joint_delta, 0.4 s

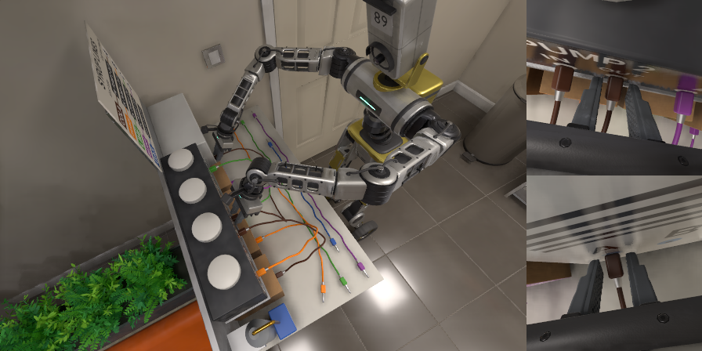R joints 93 45 -111 77 -105 48 -136, 627 -297 940, 51 -1 -86, -3 -100 -1, 27. L joints 104 13 -102 57 84 -67 45, 670 85 1090, 52 -2 -85, -3 -100 0, 27. Torso joints 445. Base. Camera 660 432 1821, -16 -50 -85, -88 47 -12

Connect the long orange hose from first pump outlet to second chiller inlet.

R550533481567498526530500 L534528507562503470532500 B500500500
